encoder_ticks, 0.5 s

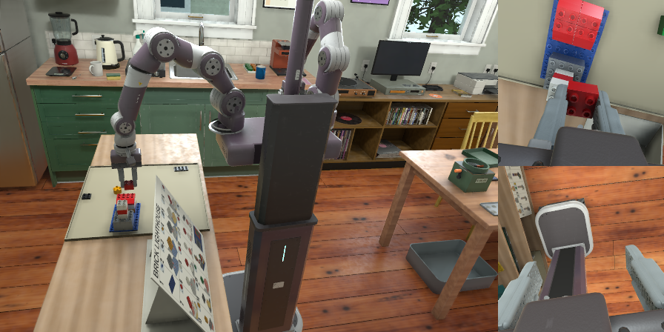R joints -4 -9 28 126 0 35 4, 303 -171 303, 0 0 -100, 0 -100 0, 94. L joints 103 32 24 103 1 22 -104, -20 549 169, 1 0 -100, 0 -100 0, 30. Torso joints 872. Base. Camera -1125 496 866, 82 -28 -50, -28 -96 8
2005,1950,2368,3481,2050,2442,2089,94,3217,2411,2317,3215,2060,2296,869,30,872,0,0,2048

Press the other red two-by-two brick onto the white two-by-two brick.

2006,1955,2367,3484,2049,2435,2089,94,3254,2485,2288,3127,2050,2337,783,0,874,0,0,2048
